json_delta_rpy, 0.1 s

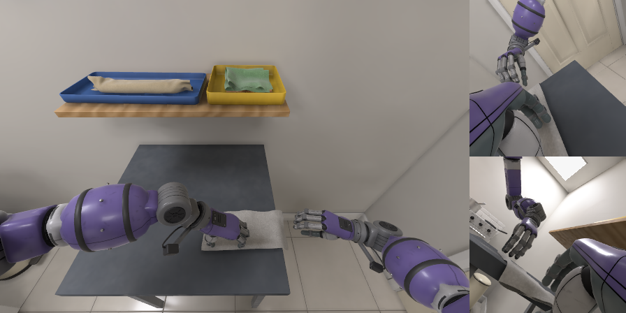R 409 -210 1, 21 76 -61, 11 60 79, 36, tips 15 22 124, 21 73 126, 4 72 125, -12 73 122. L 357 24 28, 0 0 -100, -3 100 0, 62, tips 15 -8 125, 21 -85 125, 4 -85 125, -13 -86 121. Base. Head 0 45. Camera 166 0 561, 71 0 -70, 0 -100 0

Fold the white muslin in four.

{"right": {"position": {"x": -0.8, "y": 0.5, "z": -0.9}, "rotation": {"roll": 0.7, "pitch": -1.7, "yaw": 0.5}}, "left": {"position": {"x": 0.0, "y": -0.3, "z": -1.8}}}
